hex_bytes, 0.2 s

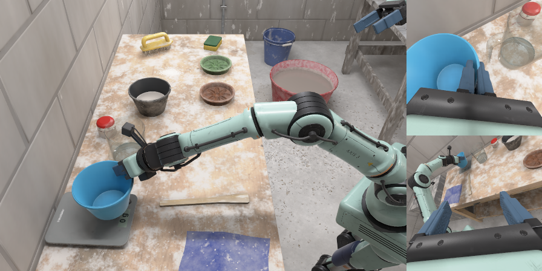R 467 454 974, -84 45 -30, -11 41 91, 94. L -221 712 667, -68 65 35, 60 21 78, 8. Camera 847, 0 66 75, 100 0 0

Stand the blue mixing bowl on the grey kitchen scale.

80080080080080080000086E6F691288C7D8772FFF
